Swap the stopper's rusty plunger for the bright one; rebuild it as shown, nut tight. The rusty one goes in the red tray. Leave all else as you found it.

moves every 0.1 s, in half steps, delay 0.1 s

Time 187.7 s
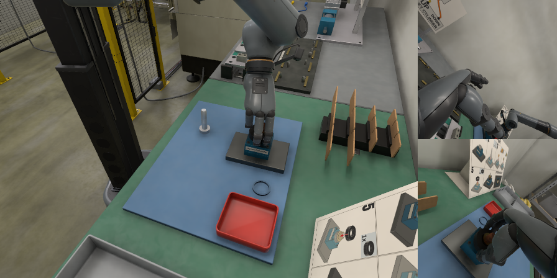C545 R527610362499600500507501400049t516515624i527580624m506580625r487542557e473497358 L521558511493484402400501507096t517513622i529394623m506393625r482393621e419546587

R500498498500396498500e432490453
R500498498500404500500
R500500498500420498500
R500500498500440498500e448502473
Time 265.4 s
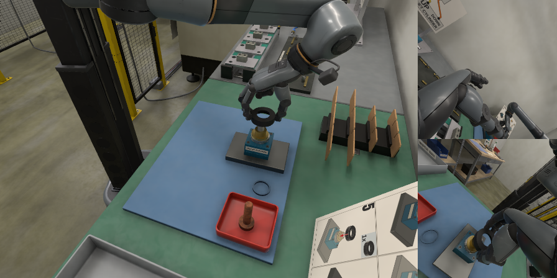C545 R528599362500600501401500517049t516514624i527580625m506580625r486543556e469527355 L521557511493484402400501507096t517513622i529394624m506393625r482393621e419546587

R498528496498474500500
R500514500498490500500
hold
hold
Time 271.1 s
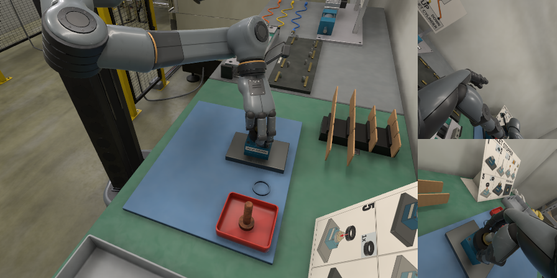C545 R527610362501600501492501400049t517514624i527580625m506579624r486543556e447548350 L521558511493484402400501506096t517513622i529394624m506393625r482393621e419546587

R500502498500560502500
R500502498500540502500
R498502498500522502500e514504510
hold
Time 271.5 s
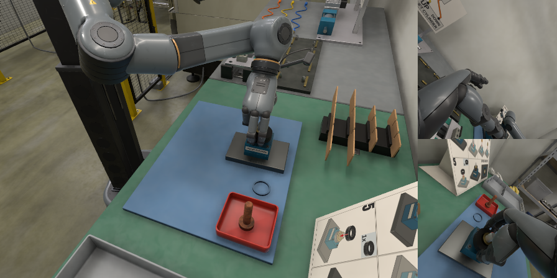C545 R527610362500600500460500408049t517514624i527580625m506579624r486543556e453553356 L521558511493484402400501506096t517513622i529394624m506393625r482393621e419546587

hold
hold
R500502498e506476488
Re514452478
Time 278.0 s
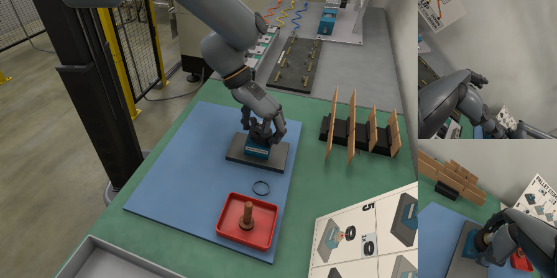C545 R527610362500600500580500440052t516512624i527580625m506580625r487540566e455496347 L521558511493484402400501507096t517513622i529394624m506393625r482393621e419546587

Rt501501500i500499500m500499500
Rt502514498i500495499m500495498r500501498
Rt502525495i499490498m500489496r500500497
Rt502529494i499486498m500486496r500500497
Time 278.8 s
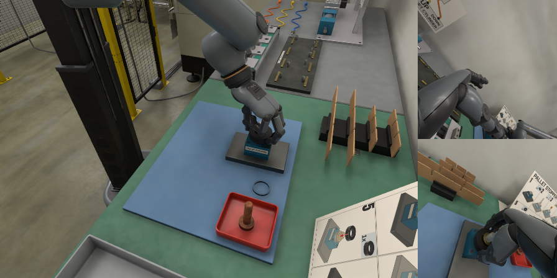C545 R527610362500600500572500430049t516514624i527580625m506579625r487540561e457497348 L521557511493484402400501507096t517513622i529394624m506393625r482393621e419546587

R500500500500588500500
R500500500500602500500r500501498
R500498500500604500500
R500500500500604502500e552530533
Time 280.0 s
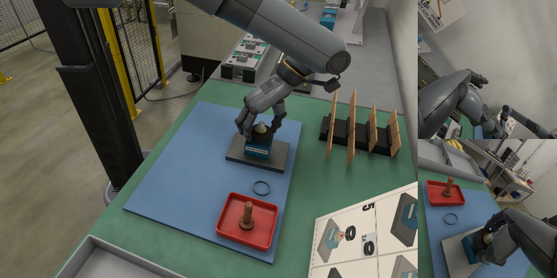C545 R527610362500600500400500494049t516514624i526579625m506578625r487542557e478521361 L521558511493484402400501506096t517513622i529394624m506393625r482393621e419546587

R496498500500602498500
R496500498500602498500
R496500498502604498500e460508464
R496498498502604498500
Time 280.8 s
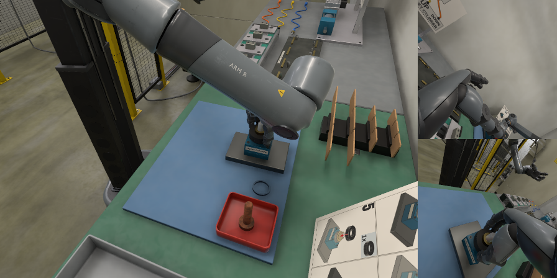C545 R527610362499600500495500600049t515514624i526579625m506579625r487542557e457523346 L521558511493484402400501507096t517513622i529394624m506393625r482393621e419546587

R498500498500604498500
R498500498500604498500
R496498498500604498500
R496498498500596498500
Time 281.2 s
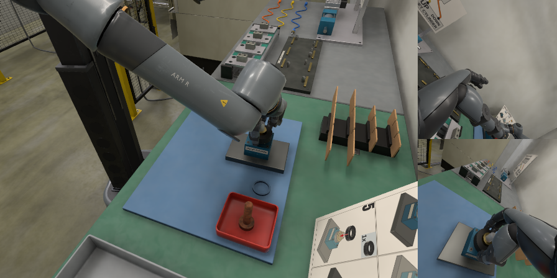C545 R527610362499600501567500574049t515514624i526579625m506579625r487542557e441515340 L521558511493484402400501507096t517513622i529394623m506393625r482393621e419546587

R496500498498586498500
R496500500498572500500t506531493r500501499
R496498500498544498500
R496500500498520498500
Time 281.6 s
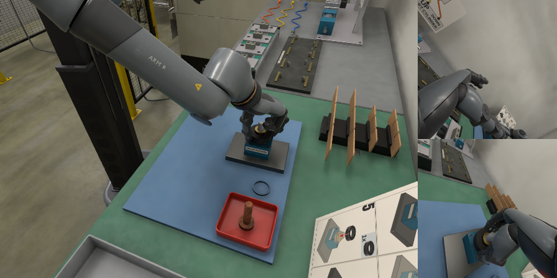C545 R527610362500600500595500531049t517514624i526579625m506578625r486543556e437508340 L521558511493484402400501507096t517513622i529394624m506393625r482393621e419546587

R496500500500508500500
R496498500500506500500
R496500500498508500500
R496500500498508500500
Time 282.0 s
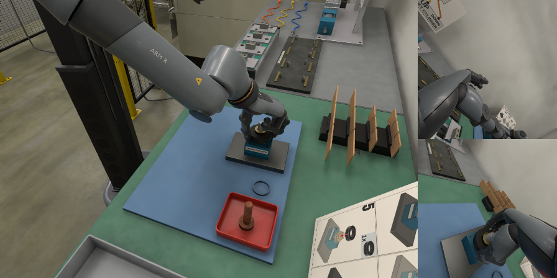C545 R527610362500600500597500524049t518514624i527579625m506578625r486543556e439506340 L521558511493484402400501507096t517513622i529394624m506393625r482393621e419546587

R496498500498508500500t502531493
R496500500500508500500
R496500502500508500500
R496500502500508500500
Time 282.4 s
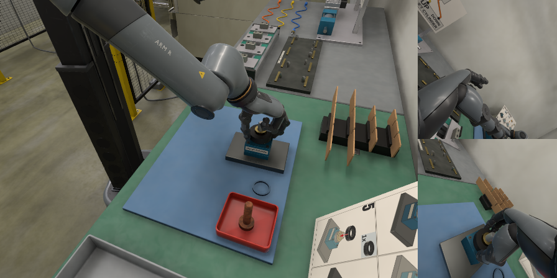C545 R527610362500600501599500517049t516514624i527579625m506579625r486543556e441503341 L521558511493484402400501507096t517513622i529394624m506393625r482393621e419546587

R496500500498506500500
R496498500498506500500
R496500502500508500500
R496500504500508500500
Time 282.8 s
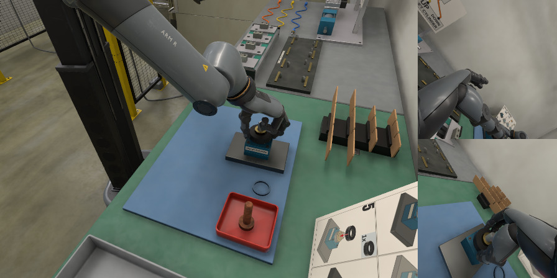C545 R527610362500600500599500511049t516514624i526579625m506579625r486543556e444500342 L521558511493484402400501507096t517513622i529394624m506393625r482393621e419546587

R496500502500508500500
R498498500500508500500
R498496504500506498500e510486506
R498496504500506498500e502492502
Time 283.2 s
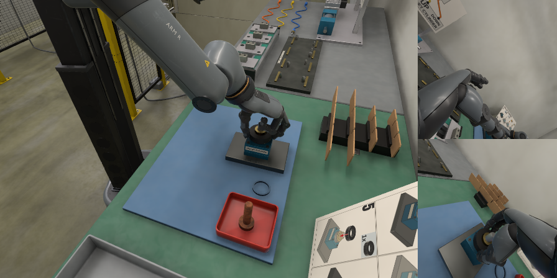C545 R527610362500600501600500505049t516514624i526579625m506579625r486543556e447496344 L521558511493484402400501507096t517513622i529394624m506393625r482393621e419546587

R498498500498508500500e502494502
R498498500498510500500e502496502
R498498500498510500500
R498498500500508498500e494500498
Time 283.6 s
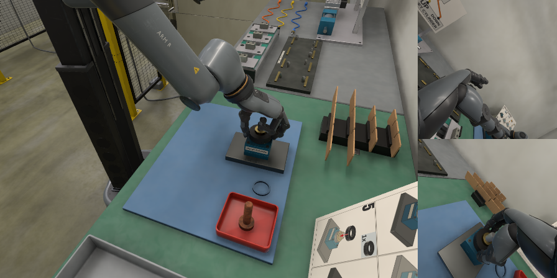C545 R527610362500600500600500498049t516514624i527579625m506579625r486543556e448495345 L521558511493484402400501507096t517513622i529394624m506393625r482393621e419546587

R498498500500508500500e492508496
R500498500500526500500e500502500
R502498500500564498500e514502504
R500498500500594500500e522516504
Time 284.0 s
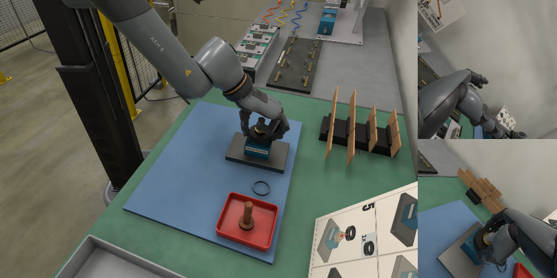C545 R527610362501600501596500473049t516514624i526579625m506578625r486543556e448496344 L521557511493484402400501507096t517513622i529394624m506393625r482393621e419546587

R500500500498604502500e528534502
R500500500498606502500e536548504
R500500500500606500500
R500500500500604500500
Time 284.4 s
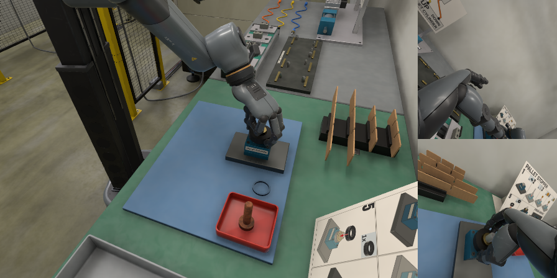C545 R527610362500600501548501413049t516514624i526579625m506578625r486543556e456504346 L521557511493484402400501507096t517513622i529394623m506393625r482393621e419546587

R500500500498604502500
R500500502498598502500
R500500502500582500500
R500500500500562500500
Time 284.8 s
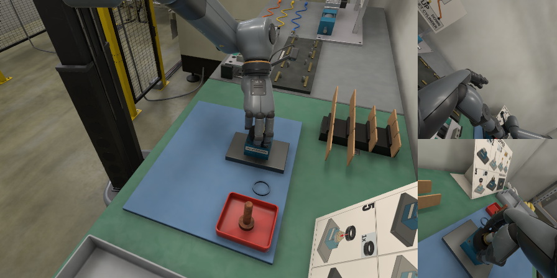C545 R527610362500600500480500402049t516514624i526579625m506578625r486543556e467509352 L521558511493484402400501506096t517513622i529394624m506393625r482393621e419546587

R500500500500542500500
R500500500500524500500e516502512
hold
hold
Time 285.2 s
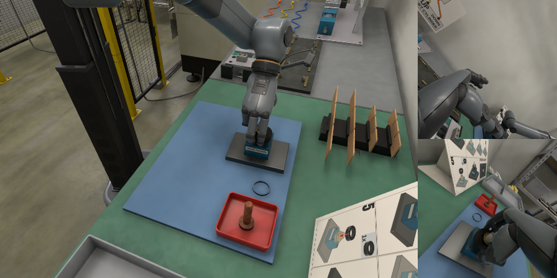C545 R527610362500600500460500408049t516514624i526579625m506578625r486543556e471510354 L521558511493484402400501507096t517513622i529394624m506393625r482393621e419546587

hold
Rt503526495i499487498m500488497
R500500500500498500500t501510499i500495500m500495499
R500500500500492500500t500499500i500501500m500501500
R500500500500480500500t500499500i500501500m500501500
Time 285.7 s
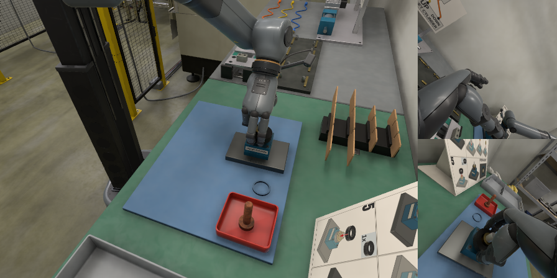C545 R527610362500600500462500407051t517512624i527580625m506579625r486543556e471510354 L521558511493484402400501507096t517513622i529394623m506393625r482393621e419546587

R500500500500456500500t500499500i500502500m500502500
R500500498500432500500t500499500i500502500m500502500
R498500498500412500500t500495500i500505500m500504500r500500501
R498500500500398498500t500494500i501505500m500506500r500499505e440476469
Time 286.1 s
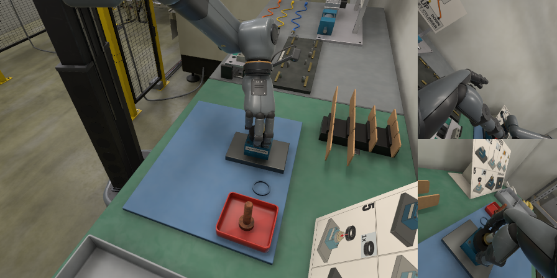C545 R527610362499600500509500400057t517509624i527583625m506582625r486543556e463508349 L521558511493484402400501507096t517513622i529394623m506393625r482393621e419546587

R498500500500394498500t500497500i500503500m500504500r500497506
R498498500500392498500r500498507
R498498500500392500500t500501500r500499505
R498500500500392500500r500500504
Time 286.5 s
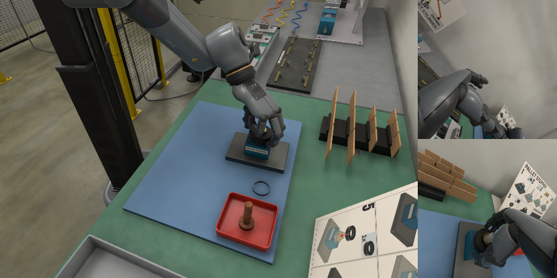C545 R527610362499600499578500438063t517506624i527586625m506586625r487540565e448503343 L521557511493484402400501507096t517513622i529394624m506393625r482393621e419546587

R500500498502392498500t500501500e448486489
R500500496502392498500
R500498498502392500500
R496500496500392502500
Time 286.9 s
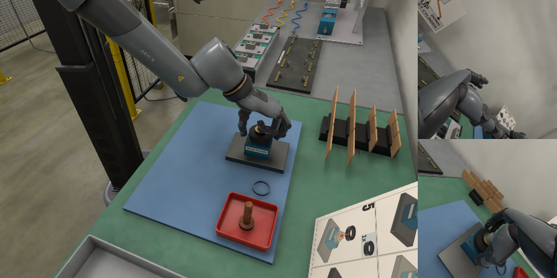C545 R527610362500600500599500514063t517507624i527586625m506586625r487540567e440502341 L521557511493484402400501507096t517513622i529394624m506393625r482393621e419546587

R498500496500392500500
R500500498502392500500
R502498500502392500500
R504498500500392500500
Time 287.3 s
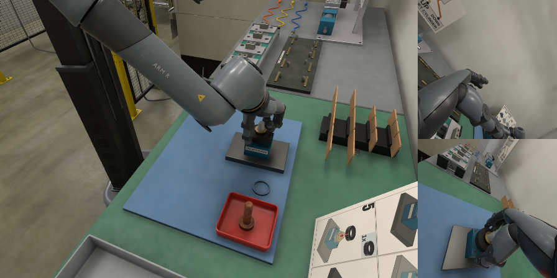C545 R526611362501600500557500582063t517507624i527586625m506586625r487540567e446509342 L521557511493484402400501507096t517513622i529394624m506393625r482393621e419546587

R504498500500392502500
R504498500500394502500
R504498500500394502500
R504498502500392500500e587522553
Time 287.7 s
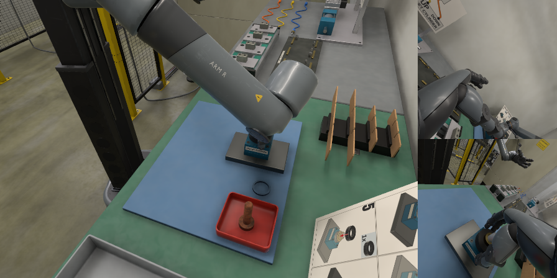C545 R526611362501600500480500598063t517507624i527586625m506586625r487540567e463517349 L521557511493484402400501506096t517513622i529394623m506393625r482393621e419546587

R504498502498392500500
R506496504498392500500
R504498504498392502500
R502498502496392502500
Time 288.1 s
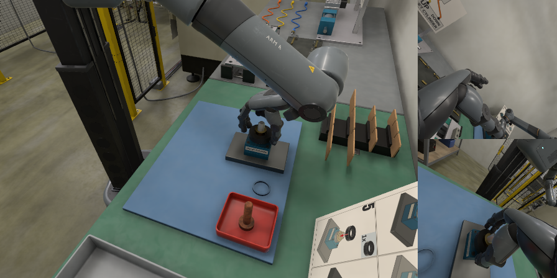C545 R527611362501600501415500553063t517507624i527586625m506586625r487540567e477519360 L521558511493484402400501506096t517513622i529394624m506393625r482393621e419546587

R502498502498392500500
R502498502498392500500
R504498502498392500500
R504498502498392500500e510448514
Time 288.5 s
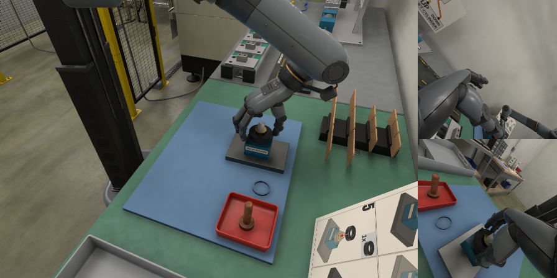C545 R527611362500600500403500474063t517507624i527586625m506586625r487540567e482512364 L521558511493484402400501507096t517513622i529394624m506393625r482393621e419546587

R502498502498392500500
R500498502498392500500e488460490
R502498502498392500500
R502498500500394500500
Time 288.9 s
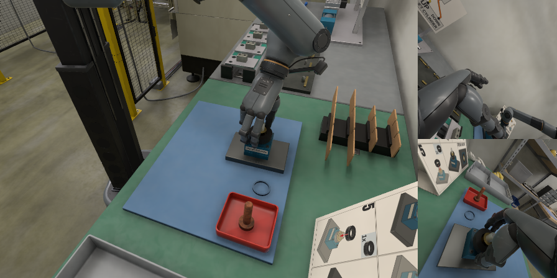C545 R527611362500600500453500412063t517507624i527586625m506586625r487540567e480502363 L521558511493484402400501507096t517513622i529394624m506393625r482393621e419546587

R500500500500394500500e458474464
R500500500500394498500
R502498500500394498500e436484453
R500498500498396498500
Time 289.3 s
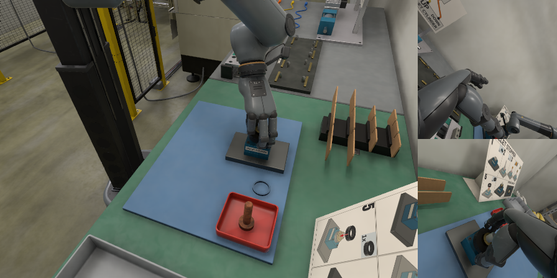C545 R527610362499600500532501405063t517507624i527586625m506586625r487540567e469497355 L521558511493484402400501507096t517513622i529394624m506393625r482393621e419546587

R500500500498412498500e434496459
R500500500500430500500
R500500498500452500500
R502500498502472498500
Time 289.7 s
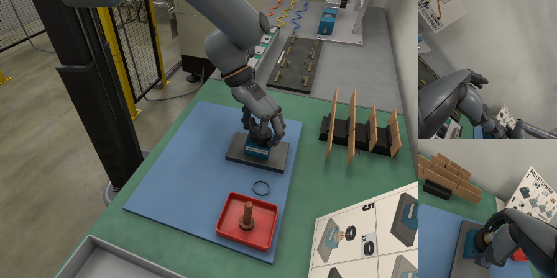C545 R527610362500600499577500436063t517507624i527586625m506586625r487540567e458495348 L521557511493484402400501507096t517513622i529394624m506393625r482393621e419546587

R502500498502488500500
R500500498500496500500
hold
hold
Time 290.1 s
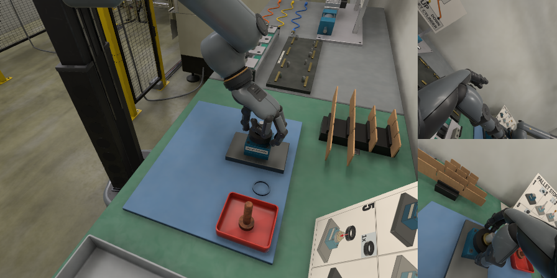C545 R527610362500600500581500441063t517507624i527586625m506586625r487540567e456495348 L521557511493484402400501507096t517513622i529394624m506393625r482393621e419546587

Rt500502500i500497500m500497500
Rt500508500i499492500m500492500
Rt500511500i499488500m500488500
Rt500511500i499488500m500489500
Rt501505499i500499499m500499499
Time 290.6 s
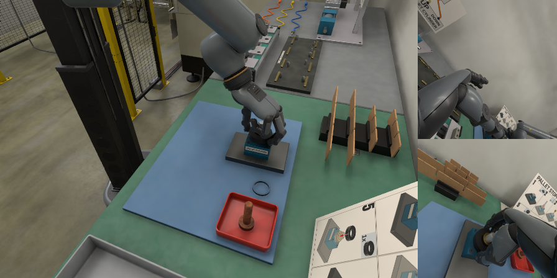C545 R527610362500600500581500441051t516511624i526579625m506578625r487540567e456495348 L521557511493484402400501507096t517513622i529394623m506393625r482393621e419546587

Rt502517498i500494499m500495498r500500497
Rt503529495i499489498m500490496
Rt502530494i499486498m500487496r500500497
R502498500500504500500t502532493i499483497m500484496r500500497
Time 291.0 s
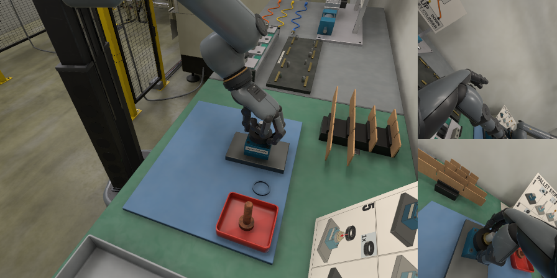C545 R527611362500600500581500441049t516514624i527580625m506578624r487541564e456495348 L521557511493484402400501507096t517513622i529394624m506393625r482393621e419546587

R502498500500520500500t503531493r500500497
R500498500500540500500r500500497
R500500500500568500500m500485496r500500497
R500500502500592500500
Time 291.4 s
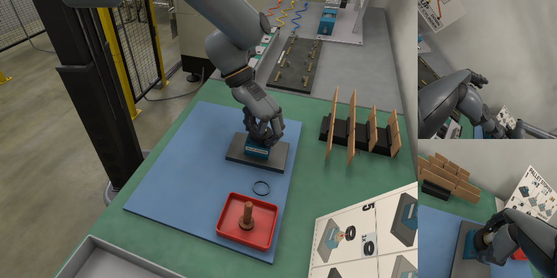C545 R527611362500600500559500419049t515513624i526579624m506578624r487541560e461497350 L521557511493484402400501507096t517513622i529394624m506393625r482393621e419546587

R500498502500602500500r500501498
R500500502500602500500e556530533
R500500502500602500500
R500498502502604500500t505532493r500501499
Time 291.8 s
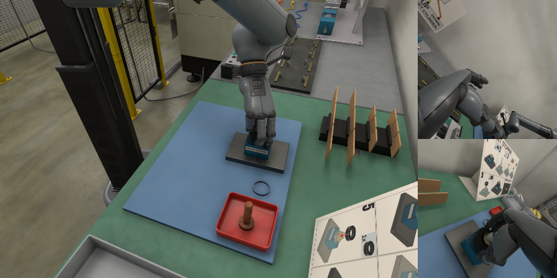C545 R527611362500600500487500401049t515513624i526579624m506578624r487542558e473504356 L521558511493484402400501506096t517513622i529394624m506393625r482393621e419546587

R500498502502604500500
R500500502502602500500
R500500500502600500500
R500498500500602500500
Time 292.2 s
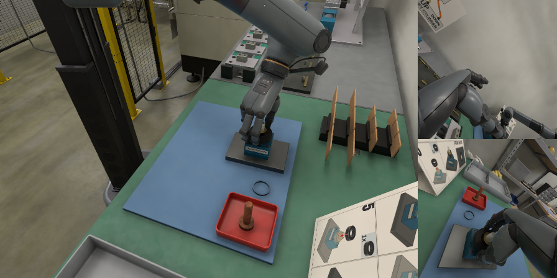C545 R527611362500600500421500439049t516513624i526579624m506578624r486542557e478513360 L521557511493484402400501506096t517513622i529394624m506393625r482393621e419546587

R500500500500602500500
R500500500502602500500
R498500498502602500500e492528496
R498500498502600500500
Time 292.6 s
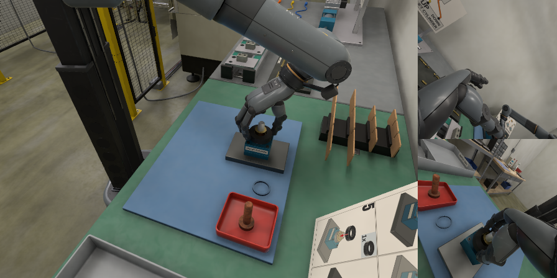C545 R527611362500600500401500513049t516513624i526579624m506577624r486542557e478521361 L521558511493484402400501506096t517513622i529394624m506393625r482393621e419546587

R498498496500600500500
R496500496500602498500
R496500496500602498500
R494498496502602500500
